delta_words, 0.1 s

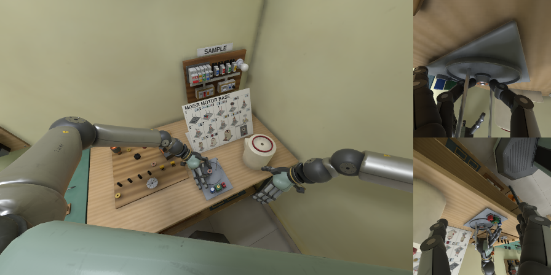R 244 623 243, -44 88 17, -36 -1 -93, 126, tips 0 -75 145, 23 74 147, 0 74 147, -23 74 146. L 9 719 349, 68 71 -19, 24 4 97, 23, tips 0 22 145, 23 -96 134, 0 -18 147, -23 -96 134. Base. Head 7 51. Camera 1570, 0 78 63, 100 0 0

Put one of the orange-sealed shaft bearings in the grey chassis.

R right 0t500500500i500500500m500501500r500499500 L right 1 down 2 close 15t500498500i500500500m500503499r500500500 B500500500
